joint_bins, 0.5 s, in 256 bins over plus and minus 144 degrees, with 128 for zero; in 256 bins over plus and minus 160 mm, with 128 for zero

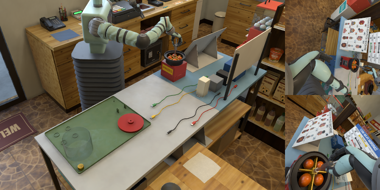R joints 76 42 -62 93 79 -89 85, 562 -77 268, -1 0 -100, 99 15 -1, 13, tips 13 27 104, 20 53 105, 5 53 105. L joints -38 71 50 138 132 -68 136, 299 301 374, 36 -93 -8, -39 -23 89, 81, tips 13 10 103, 18 -89 104, 3 -90 105. Torso joints 343. Base. Camera 342 -1691 1063, -1 79 -62, 100 2 1

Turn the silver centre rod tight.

137 118 119 117 144 99 181 0 128 128 128 128 128 128 128 128 128 128 128 128 128 128 128 128 255 128 128 128 128 128 128 128 128 128 128 128 128 128
